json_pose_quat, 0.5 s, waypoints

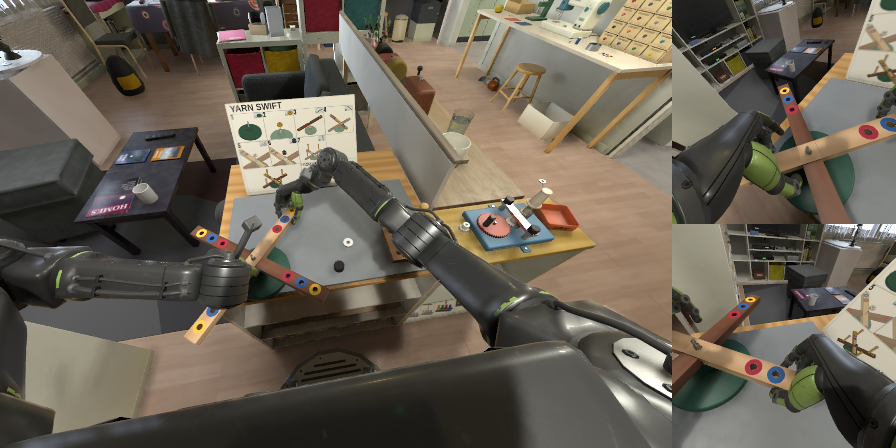R 537 73 92, -41 28 -87, 57 82 -1, 20, tips 15 21 125, 15 68 126, 7 45 63, -10 43 56, -22 42 51. L 379 184 118, 31 -18 -93, -51 -86 0, 46, tips 16 -6 122, 15 -91 125, 7 -43 74, -10 -40 66, -21 -39 60. Head -9 53. Camera 97 -10 624, 59 -9 -80, -15 -99 0
{"right": {"position": [0.537, 0.073, 0.092], "rotation": [0.246, -0.290, -0.922, -0.075], "gripper": 0.020, "thumb": [0.015, 0.021, 0.125], "index": [0.015, 0.068, 0.126], "middle": [0.007, 0.045, 0.063], "ring": [-0.010, 0.043, 0.056], "little": [-0.022, 0.042, 0.051]}, "left": {"position": [0.379, 0.184, 0.118], "rotation": [0.048, 0.949, -0.258, 0.174], "gripper": 0.046, "thumb": [0.016, -0.006, 0.122], "index": [0.015, -0.091, 0.125], "middle": [0.007, -0.043, 0.074], "ring": [-0.010, -0.040, 0.066], "little": [-0.021, -0.039, 0.060]}, "head": [-0.154, 0.926]}

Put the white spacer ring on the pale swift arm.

{"right": {"position": [0.532, 0.063, 0.112], "rotation": [0.252, -0.318, -0.910, -0.089], "gripper": 0.038, "thumb": [0.015, 0.011, 0.124], "index": [0.015, 0.083, 0.126], "middle": [0.007, 0.044, 0.072], "ring": [-0.010, 0.041, 0.064], "little": [-0.021, 0.040, 0.057]}, "left": {"position": [0.431, 0.119, 0.139], "rotation": [0.094, 0.890, -0.408, 0.183], "gripper": 0.029, "thumb": [0.016, -0.017, 0.107], "index": [0.016, -0.076, 0.108], "middle": [0.007, -0.043, 0.073], "ring": [-0.010, -0.040, 0.065], "little": [-0.021, -0.039, 0.059]}}
